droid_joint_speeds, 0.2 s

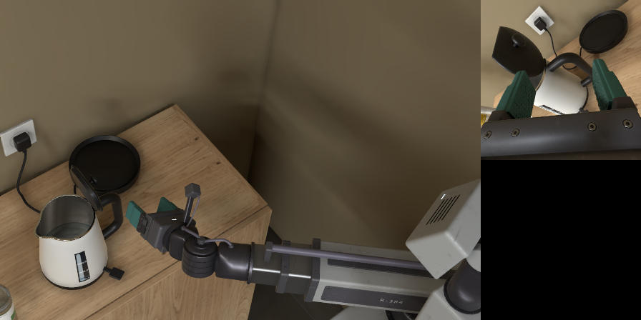R joints -47 38 38 -68 -48 -77, 549 353 258, 96 2 -27, -11 -89 -45, 72. Torso joints 638. Camera -214 861 1695, 42 -42 -80, -61 -79 9

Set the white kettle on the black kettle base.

[0.00, 0.000, 0.000, 0.00, 0.00, 0.00, 0.23, -0.100]
